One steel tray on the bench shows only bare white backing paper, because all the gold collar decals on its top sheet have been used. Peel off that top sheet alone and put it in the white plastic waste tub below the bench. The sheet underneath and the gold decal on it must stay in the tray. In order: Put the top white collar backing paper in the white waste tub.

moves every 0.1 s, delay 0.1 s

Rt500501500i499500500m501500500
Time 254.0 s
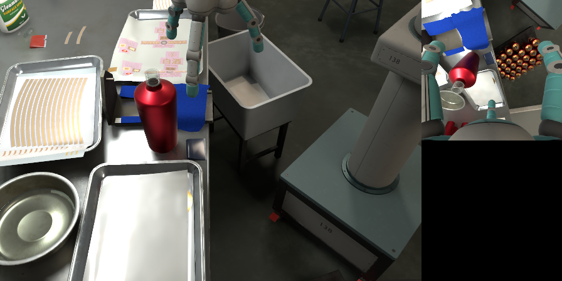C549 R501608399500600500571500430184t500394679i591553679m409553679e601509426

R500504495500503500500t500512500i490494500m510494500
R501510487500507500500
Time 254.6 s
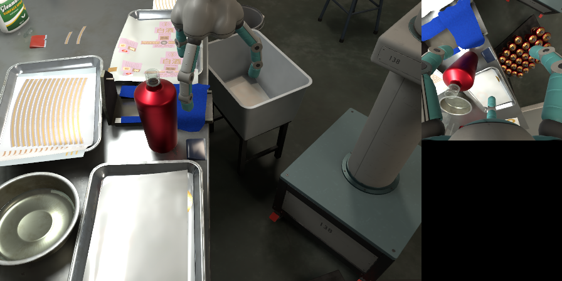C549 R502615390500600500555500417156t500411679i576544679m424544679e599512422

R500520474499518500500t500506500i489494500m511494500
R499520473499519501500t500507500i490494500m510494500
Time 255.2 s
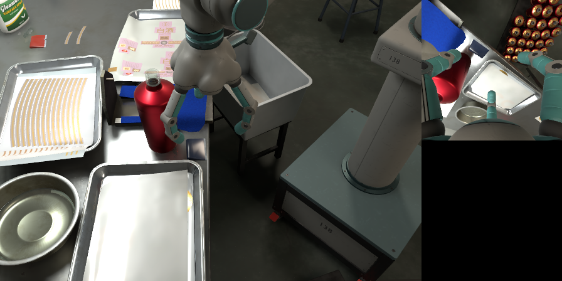C549 R500629372500600501515501401117t500425679i557533679m443533679e594521412

R491518474500519500500t500509500i490494500m510494500
R487517476500519500500t500509500i490494500m510494500
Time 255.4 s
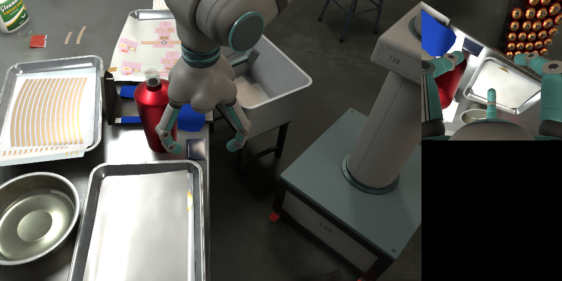C549 R498634365501600501497501400101t500432679i549528679m451528679e590528407

R482515479499518501500t500512500i490494500m510494500
R477513483499518501500t500512500i491495500m509495500
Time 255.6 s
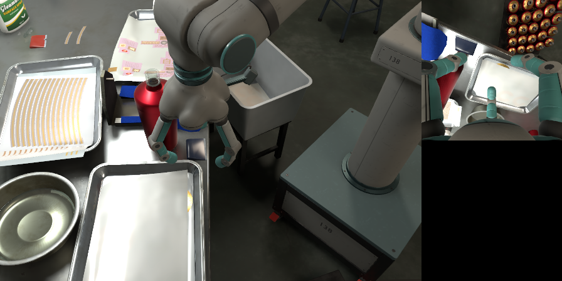C549 R495636361501600501486501401090t500437679i544525679m456525679e588531405

R475514485499518501500t500512500i495498500m505498500
R476518487500519500500t500512500i497498500m503498500
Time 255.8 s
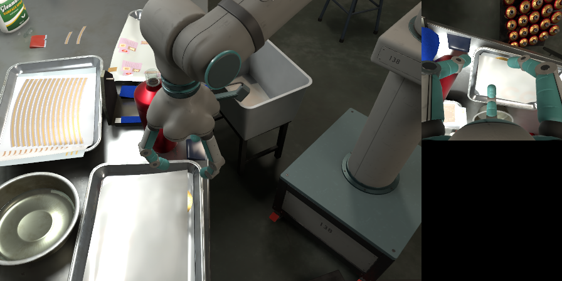C549 R490639358500600500473500404076t500446679i539522679m461522679e584537402

R480522487500516500500t500501500
R483525488499512501500t500506498i488493496m512493496
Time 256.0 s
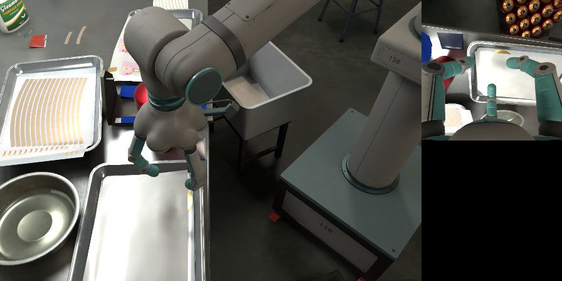C549 R485644355501600501459501409070t500453679i538522679m462522679e580546400

R487522490499508501500t500505500i499500500m501500500
R491517494t500511497i490494496m510494496
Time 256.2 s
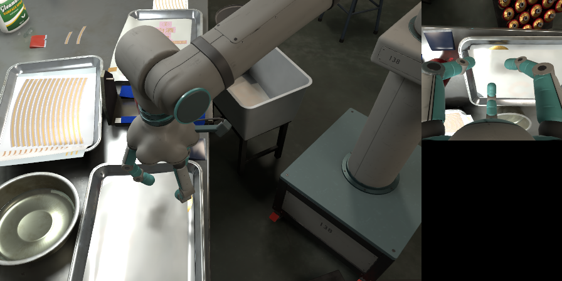C549 R481650352501600500451501413058t500456678i531518677m469518677e576559397

R495510496t500502501i505503502m495503502
hold
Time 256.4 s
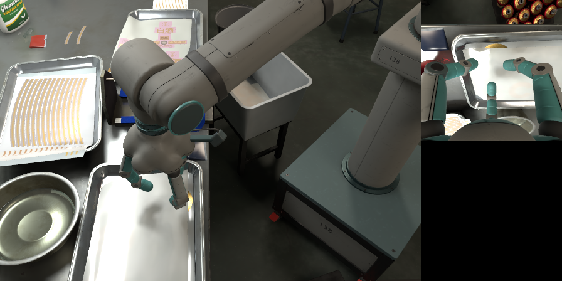C549 R480652351501600500450501413052t500460677i530517676m470517676e575561396

hold
hold
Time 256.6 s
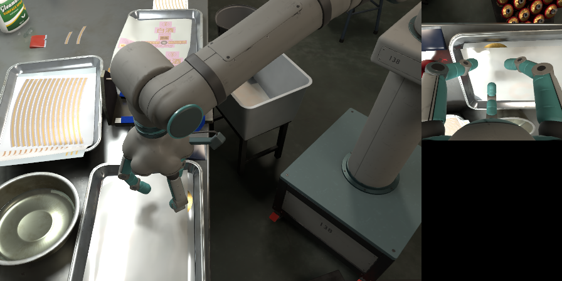C549 R480653351500600500451500413063t500458679i536521679m465520679e575562396

hold
R500501501
R500503501
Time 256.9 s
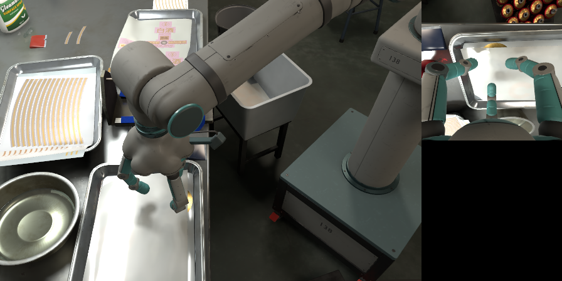C549 R480653351500600500451500413064t500458679i536521679m464521679e575562396

R500505500
R500505500
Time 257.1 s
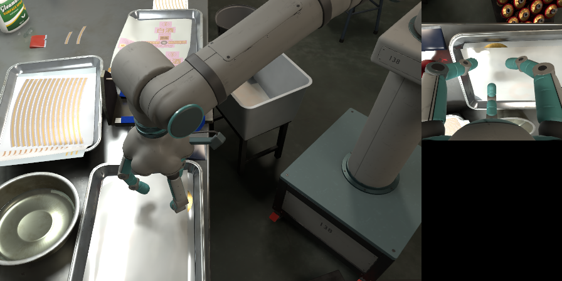C549 R480653351500600500451500413064t500458679i536521679m464521679e575562396

R500505500
R500504500
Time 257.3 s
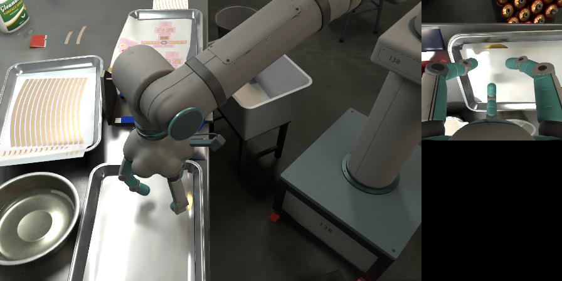C549 R480655351500600500451500413064t500458679i536521679m464521679e575563396

R500505500
R500505500
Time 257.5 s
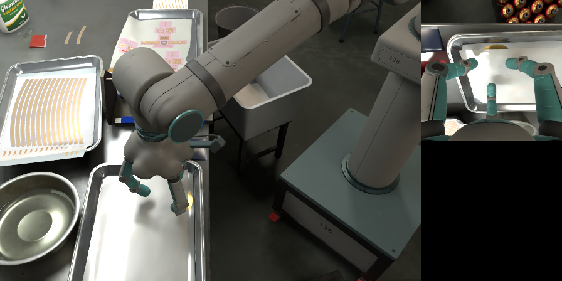C549 R480656351500600500451500413064t500458679i536521679m464521679e575564396

R500505500
R500505500
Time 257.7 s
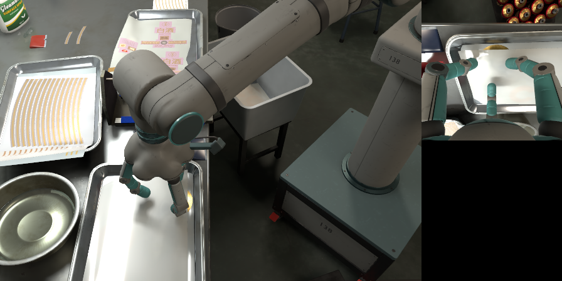C549 R480657351500600500451500413064t500458679i536521679m464521679e575565396

R500505501
R500506501
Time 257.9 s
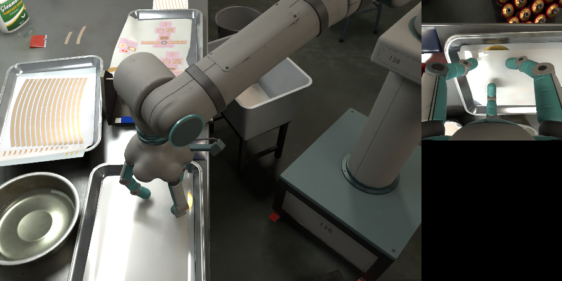C549 R480658351500600500451500413064t500458679i536521679m464521679e575565396

R500505500
R501505500
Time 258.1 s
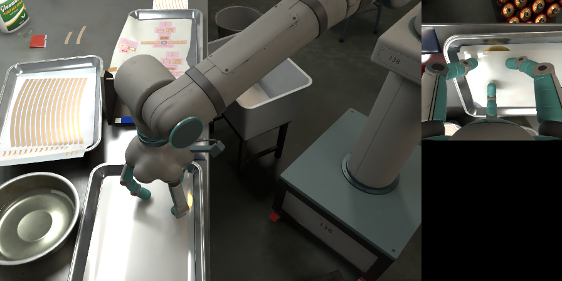C549 R480659351500600500451500413064t500458679i536521679m464521679e574565396

R501500500m499501500
hold
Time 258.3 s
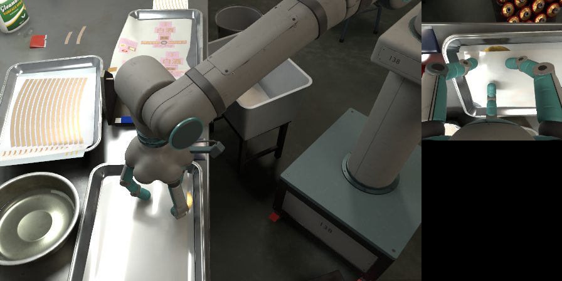C549 R480659351500600500451500413064t500458679i536520679m464521679e574565396

hold
hold
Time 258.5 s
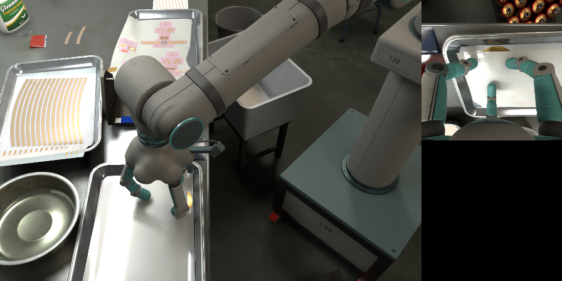C549 R480659351500600500451500413065t500458679i536521679m463521679e574565396

hold
Ri501501500
hold
R500501500
R500502500
R501503500
R501504501
hold
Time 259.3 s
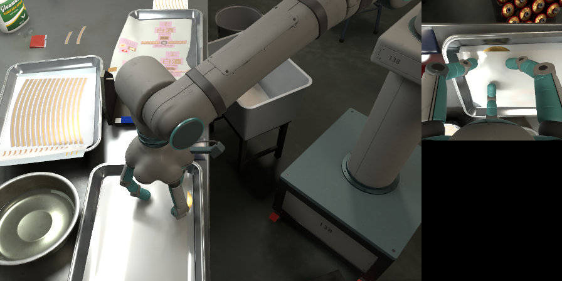C549 R480659351500600500451500413065t500458679i536521678m463521679e574565396

Rt500511500i492495500m509495500
Rt500512500i490494500m510494500
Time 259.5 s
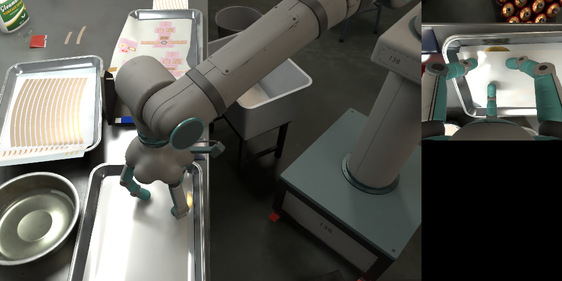C549 R480659351500600500451500413064t500458679i536521679m464521679e574565396

R501503500t500513500i490494500m510494500
Rt500503500i494497500m505498500
